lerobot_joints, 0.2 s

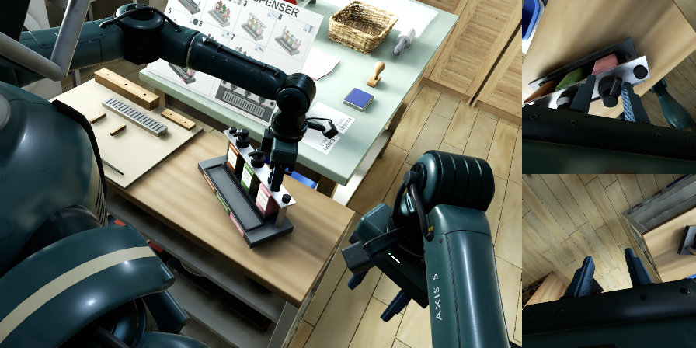R joints 102 76 -80 118 -77 107 -135, 359 -340 1075, 0 0 -100, 1 100 0, 46. L joints 91 5 -96 66 93 -83 -166, 522 -21 931, 1 -2 -100, -73 -68 1, 40. Torso joints 392. Base. Camera 5 -396 1536, 57 46 -69, 73 -66 16
{"right_j1.pos": 101.8, "right_j2.pos": 76.0, "right_j3.pos": -80.1, "right_j4.pos": 118.0, "right_j5.pos": -76.9, "right_j6.pos": 107.3, "right_j7.pos": -135.2, "right_grip.pos": 42, "left_j1.pos": 90.5, "left_j2.pos": 4.9, "left_j3.pos": -96.5, "left_j4.pos": 66.4, "left_j5.pos": 93.3, "left_j6.pos": -83.1, "left_j7.pos": -165.9, "left_grip.pos": 36, "t1.pos": 392.3, "forward.pos": 0.0, "left.pos": 0.0, "turn_left.pos": 0.0}

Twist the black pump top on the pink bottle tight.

{"right_j1.pos": 101.8, "right_j2.pos": 76.1, "right_j3.pos": -80.1, "right_j4.pos": 118.1, "right_j5.pos": -76.9, "right_j6.pos": 107.3, "right_j7.pos": -135.2, "right_grip.pos": 42, "left_j1.pos": 91.4, "left_j2.pos": 5.1, "left_j3.pos": -95.7, "left_j4.pos": 66.8, "left_j5.pos": 93.7, "left_j6.pos": -84.1, "left_j7.pos": -165.7, "left_grip.pos": 36, "t1.pos": 392.4, "forward.pos": -0.1, "left.pos": 0.1, "turn_left.pos": 0.0}
